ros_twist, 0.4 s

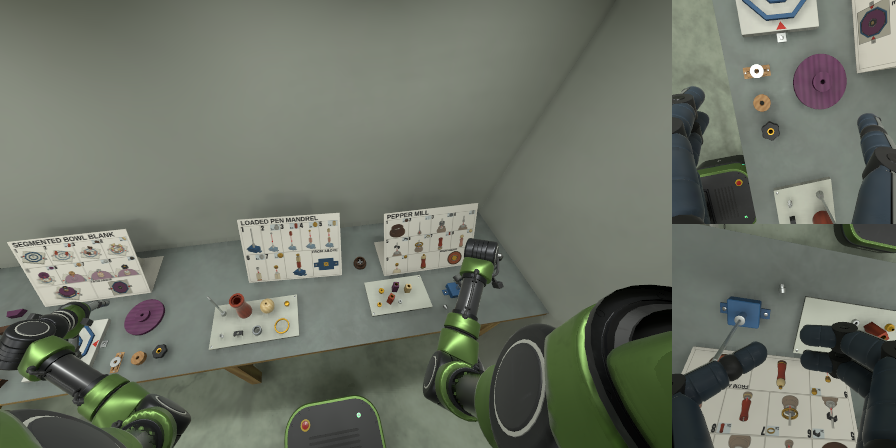R 441 -528 227, -1 3 -100, -25 97 3, 25, tips 0 -22 129, 12 20 130, -12 20 131. L 449 678 269, 15 34 -93, 97 -23 8, 126, tips 0 75 145, 12 -74 147, -12 -74 147. Base. Camera 108 -10 1037, 63 -10 -77, -15 -99 0

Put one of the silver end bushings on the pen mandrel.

right_twist: {linear: {x: -0.002, y: 0.000, z: -0.138}, angular: {x: 0.00, y: 0.00, z: 0.00}}
right_gripper: {position: 0.025}
right_thumb: {thumb_x: 0.000, thumb_y: 0.000, thumb_z: 0.000}
right_index: {index_x: 0.000, index_y: 0.000, index_z: 0.000}
right_middle: {middle_x: 0.000, middle_y: 0.000, middle_z: 0.000}
left_twist: {linear: {x: 0.001, y: 0.000, z: 0.000}, angular: {x: 0.00, y: 0.00, z: 0.00}}
left_gripper: {position: 0.126}
left_thumb: {thumb_x: 0.000, thumb_y: 0.000, thumb_z: 0.000}
left_index: {index_x: 0.000, index_y: 0.000, index_z: 0.000}
left_middle: {middle_x: 0.000, middle_y: 0.000, middle_z: 0.000}
cmd_vel: {linear: {x: 0.000, y: 0.000}, angular: {z: 0.000}}
